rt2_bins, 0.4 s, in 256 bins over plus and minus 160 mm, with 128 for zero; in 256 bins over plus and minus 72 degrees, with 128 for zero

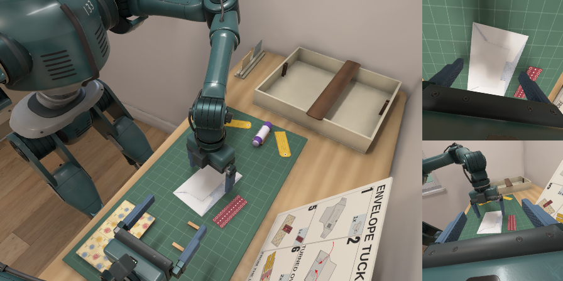R 525 -182 156, 0 100 0, 100 0 0, 110. L 488 7 41, 1 0 -100, 98 -18 1, 110. Base. Camera 727 -378 665, -36 57 -74, 85 53 0

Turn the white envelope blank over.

0 128 128 128 128 128 128 0 128 128 113 128 128 128 0 128 128 128
